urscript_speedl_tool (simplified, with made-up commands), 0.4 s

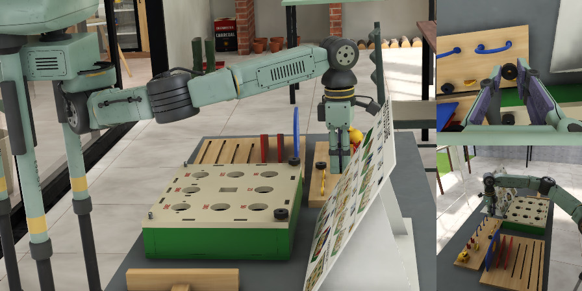R 235 523 1526, 1 100 0, -28 0 -96, 25. Base. Camera 611, -2 29 96, 100 7 0

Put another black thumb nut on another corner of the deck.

speedl(in_tool([-0.137, 0.140, -0.053, 0.00, -0.02, -0.58]), a=5)
rq_move(254)
set_base([0.000, 0.000, 0.000])
